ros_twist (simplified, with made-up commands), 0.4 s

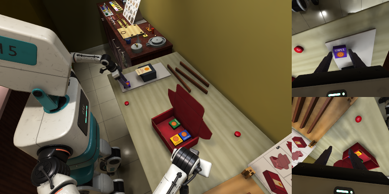R 561 -272 171, 32 23 -92, -75 66 -10, 70. L 331 469 40, 34 1 -94, -3 100 0, 69. Base. Camera 382 -484 874, 6 67 -74, 97 -21 -11

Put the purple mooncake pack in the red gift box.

right_twist: {linear: {x: 0.000, y: 0.000, z: 0.000}, angular: {x: 0.00, y: 0.00, z: 0.00}}
right_gripper: {position: 0.070}
left_twist: {linear: {x: 0.002, y: -0.001, z: -0.022}, angular: {x: 0.00, y: 0.00, z: 0.00}}
left_gripper: {position: 0.063}
cmd_vel: {linear: {x: 0.000, y: 0.000}, angular: {z: 0.000}}
